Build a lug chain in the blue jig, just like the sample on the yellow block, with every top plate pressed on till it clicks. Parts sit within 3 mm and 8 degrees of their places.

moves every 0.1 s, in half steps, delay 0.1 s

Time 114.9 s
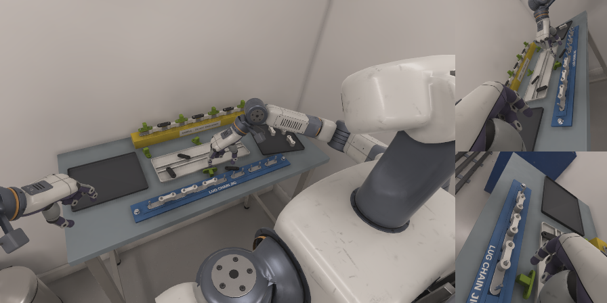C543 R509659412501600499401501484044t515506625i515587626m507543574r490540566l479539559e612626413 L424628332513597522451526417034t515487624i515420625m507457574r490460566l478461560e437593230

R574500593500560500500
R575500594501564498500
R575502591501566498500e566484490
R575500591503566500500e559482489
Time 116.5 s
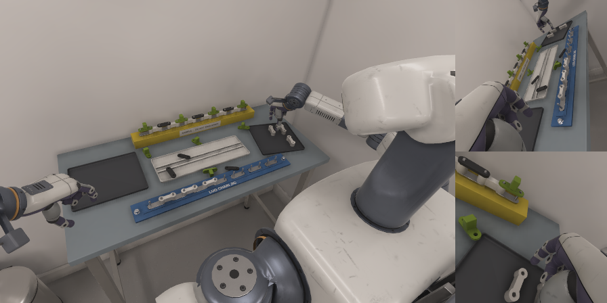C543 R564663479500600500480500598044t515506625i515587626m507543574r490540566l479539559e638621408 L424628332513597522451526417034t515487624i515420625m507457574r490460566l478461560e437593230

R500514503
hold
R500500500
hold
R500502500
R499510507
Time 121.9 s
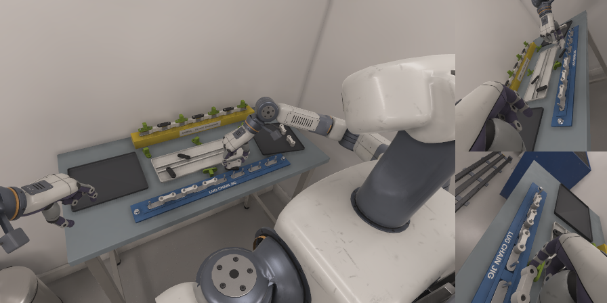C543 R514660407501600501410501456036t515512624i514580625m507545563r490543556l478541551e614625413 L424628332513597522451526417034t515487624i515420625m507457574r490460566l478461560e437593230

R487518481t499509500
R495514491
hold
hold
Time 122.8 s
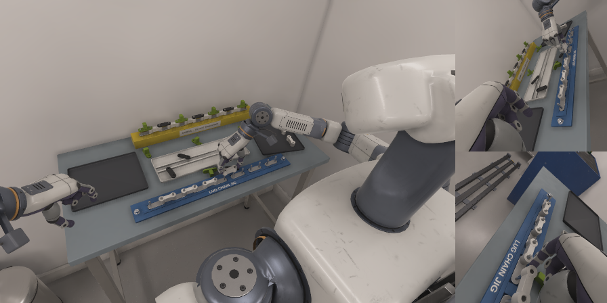C543 R513663405501600500411501454036t514512624i515580625m507545563r490543556l478541551e612627412 L424628332513597522451526417034t515487624i515420625m507457574r490460566l478461560e437593230

R500518500
R500520500
R500520500
R500520500
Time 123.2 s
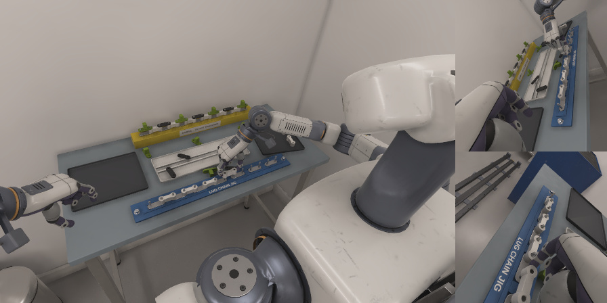C543 R513667405502600500411501454036t514512624i515580625m507545563r490543556l478541551e613629412 L424628332513597522451526417034t515487624i515420625m507457574r490460566l478461560e437593230

R500518500t502509499
R500516500
hold
hold
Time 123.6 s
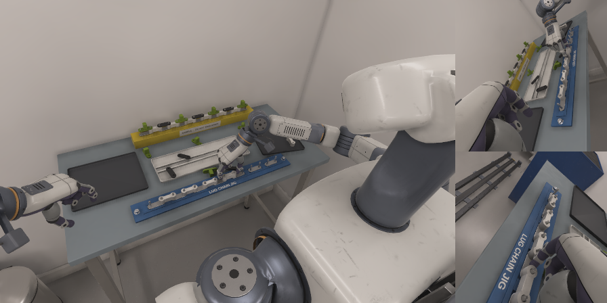C543 R513671405502600500411501454036t515512624i515580625m507545563r490543556l478541551e613630411 L424628332513597522451526417034t515487624i515420625m507457574r490460566l478461560e437593230

R500500500
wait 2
Rt500505500i501495500
Rt499500500i500500501
Rt500498500i500502500
Rt500496500i500504500
Rt500494500i500507499m500499503r500499502l500499502
Ri500506500m500499506r500500504l500499504
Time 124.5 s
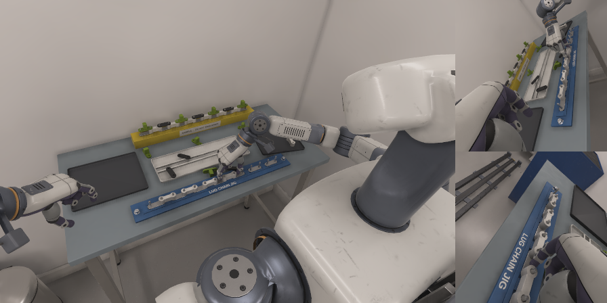C543 R513671405502600500411501454040t515509624i515583625m507545563r490543556l478541551e613630411 L424628332513597522451526417034t515487624i515420625m507457574r490460566l478461560e437593230

Rt500498500i500503500r500499504l500499503
Rm500500506r500497504l501499505
R500490500t500501500m500500506r500497504l501499504
R500474500r500499504l501499504
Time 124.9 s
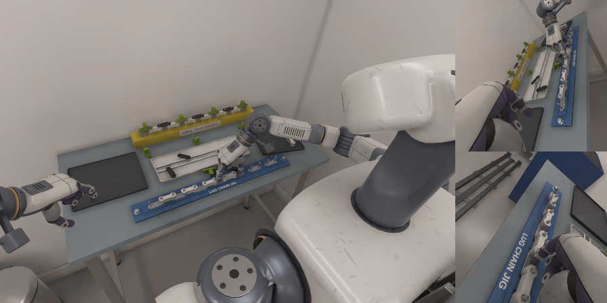C543 R513671405502600500411501454045t515505624i515587625m507544570r490541561l478540556e613630411 L424628332513597522451526417034t515487624i515420625m507457574r490460566l478461560e437593230

R506460505500504500500r500501503
R517454514500512500500r500500502
R534458528501524498500m500500501r500500502
R552466544501536498500
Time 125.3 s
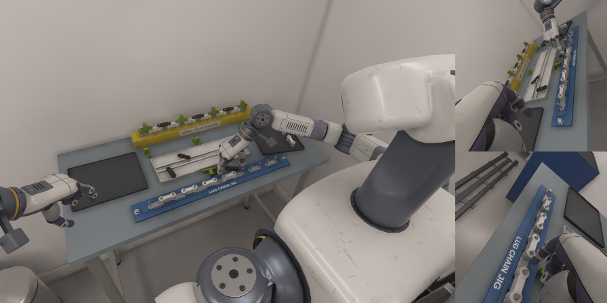C543 R515663407502600500409502459045t515506624i515587625m507544573r490540565l479539559e617626412 L424628332513597522451526417034t515487624i515420625m507457574r490460566l478461560e437593230

R571478559500546500500e585474492
R584492568500556500500
R589498572500564500500
R590500573502568501500
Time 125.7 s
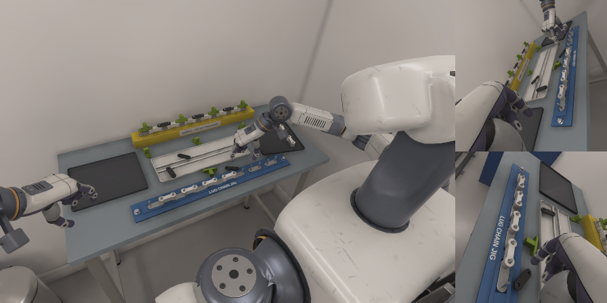C543 R530659419502600500400502493044t515506624i515587625m507544574r490540566l479539559e635621409 L424628332513597522451526417034t515487624i515420625m507457574r490460566l478461560e437593230

R589500574502570501500
R587500573500570500500
R587500573500570500500
R587500573500570500500
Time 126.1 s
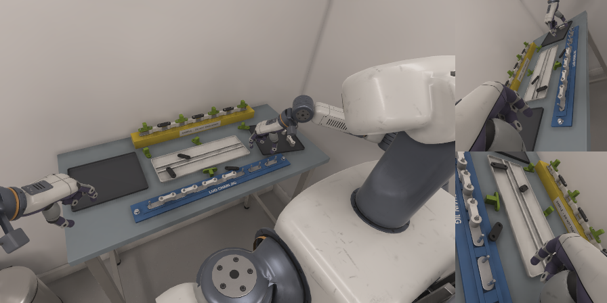C543 R548659434501600499409501542044t515506624i515587625m507544574r490540566l479539559e651617402 L424628332513597522451526417034t515487624i515420625m507457574r490460566l478461560e437593230

R589500572503568500500
R590500573503568500500
R587502573500564500500e531478482
R586504572500560500500
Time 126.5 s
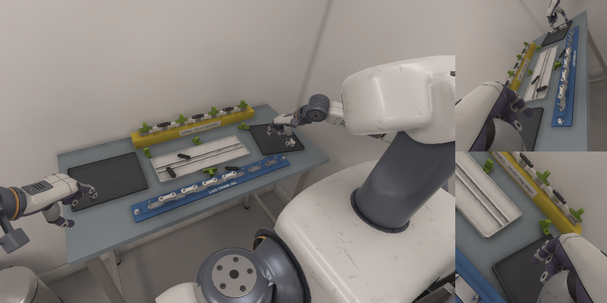C543 R566659449500600500439500579044t515506624i515587625m507544574r490540566l479539559e659613397 L424628332513597522451526417034t515487624i515420625m507457574r490460566l478461560e437593230

R575508563501550498500
R564516554501542498500
R546522538500528500500
R525528521500514500500
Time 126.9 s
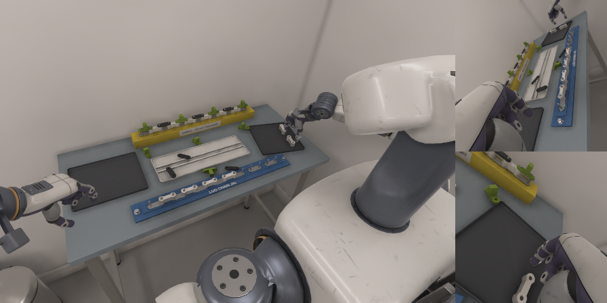C543 R581661461500600500469500595044t515506624i515587625m507544574r490540566l479539559e661612396 L424628332513597522451526417034t515487624i515420625m507457574r490460566l478461560e437593230

R509524508501506498500
R502514501
hold
hold
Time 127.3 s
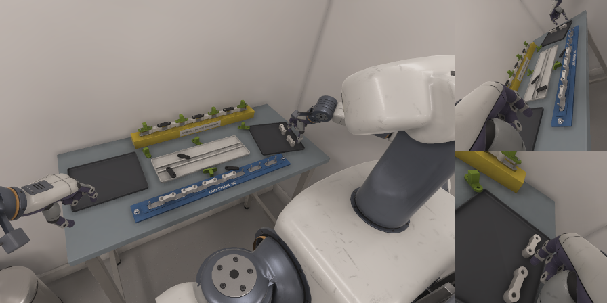C543 R583665463500600500473500596044t515506624i515587625m507544574r490540566l479539559e661613395 L424628332513597522451526417034t515487624i515420625m507457574r490460566l478461560e437593230

hold
R498510506
R497520513
R497530510
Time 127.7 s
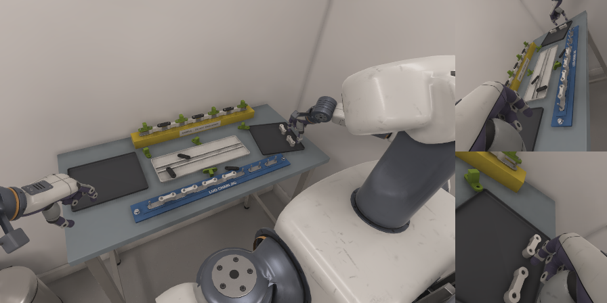C543 R583667464500600500473500596044t515506624i515587625m507544574r490540566l479539559e660614396 L424628332513597522451526417034t515487624i515420625m507457574r490460566l478461560e437593230

R497532503
R500528500
R500520500
R500510500
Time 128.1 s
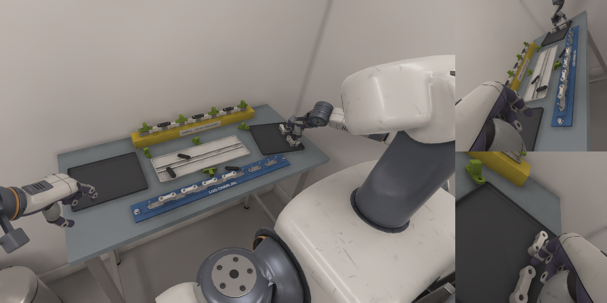C543 R583672465500600500473500596044t515506624i515587625m507544574r490540566l479539559e659616396 L424628332513597522451526417034t515487624i515420625m507457574r490460566l478461560e437593230

hold
hold
R500500500t500505500i500495500
hold
Ri500495500
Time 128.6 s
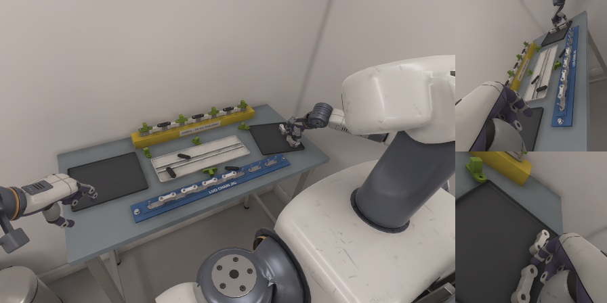C543 R583673465500600500473500596039t515509624i515584625m507544574r490540566l479539559e659616396 L424628332513597522451526417034t515487624i515420625m507457574r490460566l478461560e437593230

Rt500504500i500495500
Rt500504500i500495500
Rt500499500i500499500
Rt501504500i501496500m500500499r500500499
Rt501509499i501492499m500500497r500500497l500500498
Rl501500497
Rt500510499i500491499m500500497r500500497
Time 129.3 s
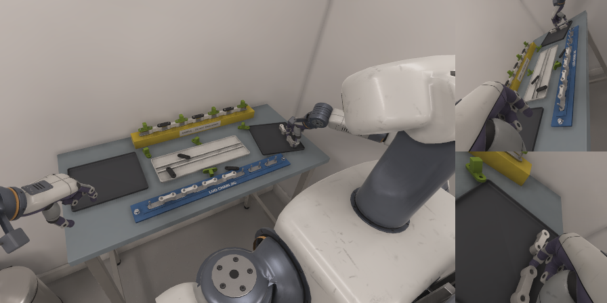C543 R583673465500600500473500596035t515512624i515580625m507544572r490540564l479539558e659616396 L424628332513597522451526417034t515487624i515420625m507457574r490460566l478461560e437593230

Ri501491499m500500497r500500497l501501497
Rm500500497r500500497
Rm500500497r500500497l500500498
Rm500500497r500500497l500500498
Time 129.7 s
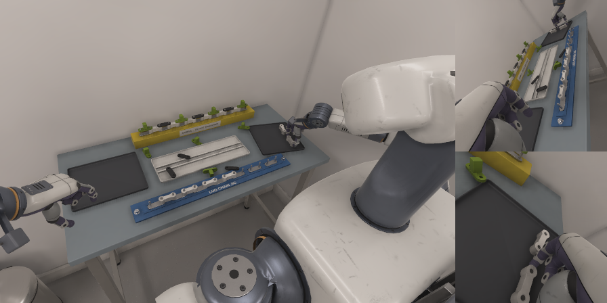C543 R582673465500600500473500596035t515512624i515580625m507544569r490540561l479540555e659616396 L424628332513597522451526417034t515487624i515420625m507457574r490460566l478461560e437593230

R500492500
R498476499m500500497r500501498l500501498
R491466492500496500500
R481464482500486500500t501509500m500500497r500501498
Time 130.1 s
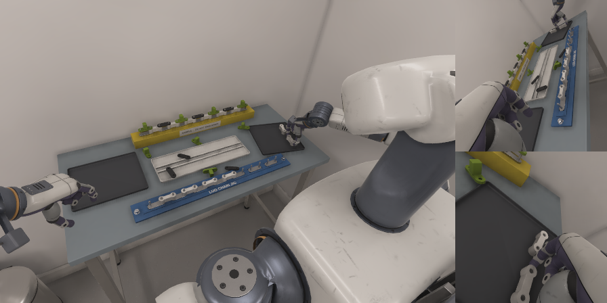C543 R582670464500600500473500596035t515512624i515580625m507544565r490541558l479540552e660615396 L424628332513597522451526417034t515487624i515420625m507457574r490460566l478461560e437593230

R472468471500474500500
R460474461500464500500m500501498r499501499l500501499
R447482451500452500500
R437488442500442500500
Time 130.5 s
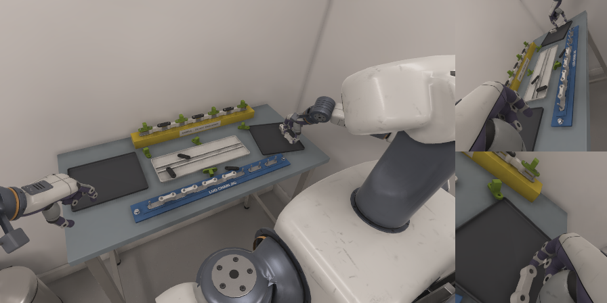C543 R576664458500600500454500589035t515512625i515580625m507545563r490542557l478541551e660614396 L424628332513597522451526417034t515487624i515420625m507457574r490460566l478461560e437593230

R435492438500434500500r500502499
R436492439500432500500e488498511
R436492439499430502500
R436492439499430502500
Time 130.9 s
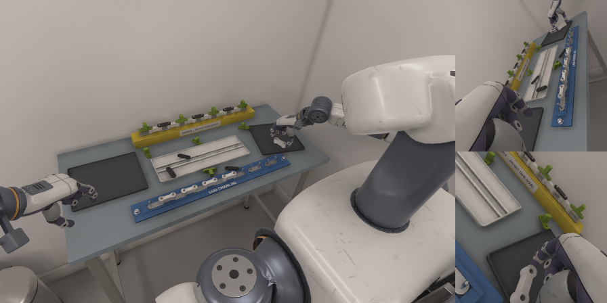C543 R562662445501600501419500559035t515512625i515580625m507545562r490543556l478542551e657614399 L424628332513597522451526417034t515487624i515420625m507457574r490460566l478461560e437593230

R438494440500428500500
R438494440500428500500
R436494439500428500500
R435494438500430500500
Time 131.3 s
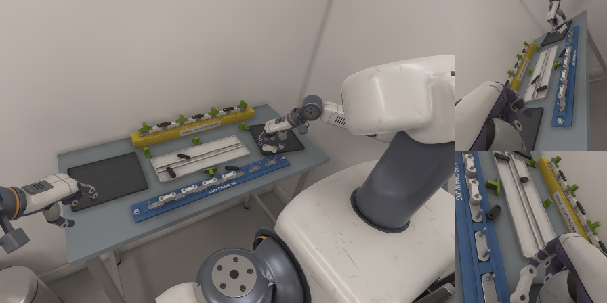C543 R549661433500600501401500512035t515512625i515580625m507545562r490543556l478542551e649618404 L424628332513597522451526417034t515487624i515420625m507457574r490460566l478461560e437593230

R435492438500434500500
R438494440498440499500
R446498447498452499500
R453502456500462500500e446508518
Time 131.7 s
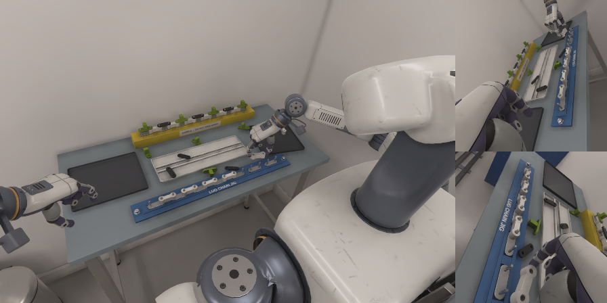C543 R536659420500600501405501468035t515512625i515580625m507545562r490543556l478542551e634622409 L424628332513597522451526417034t515487624i515420625m507457574r490460566l478461560e437593230

R466508466500474500500
R477516478499486502500
R489518488
R495510496
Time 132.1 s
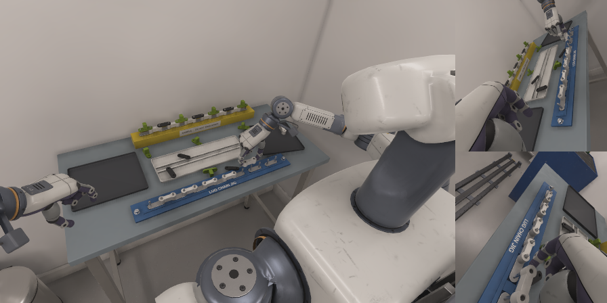C543 R530662414500600501412500453035t515512625i515580625m507545562r490543556l478542551e629623411 L424628332513597522451526417034t515487624i515420625m507457574r490460566l478461560e437593230

hold
R500500500
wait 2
R500504503501500498500
R500508503500502497500
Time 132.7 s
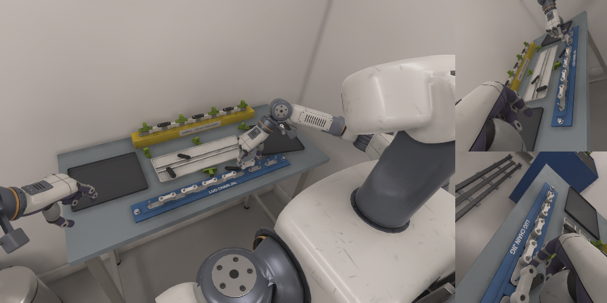C543 R530662414499600501412500453035t515512625i515580625m507545562r490543556l478542551e629624411 L424628332513597522451526417034t515487624i515420625m507457574r490460566l478461560e437593230

R500512503500502497500
R500514500
R500518500
R500520500
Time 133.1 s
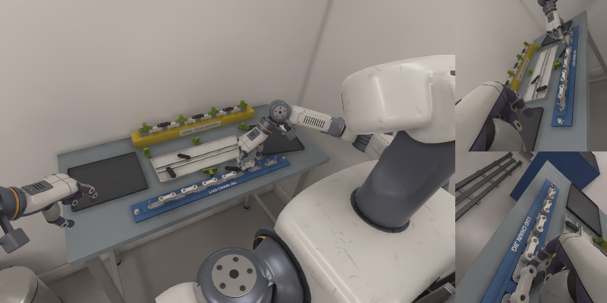C543 R530665414501600501411501454035t515512625i515580625m507545562r490543556l478542551e628625410 L424628332513597522451526417034t515487624i515420625m507457574r490460566l478461560e437593230

R500522500
R500520500
R500518500
R500516500
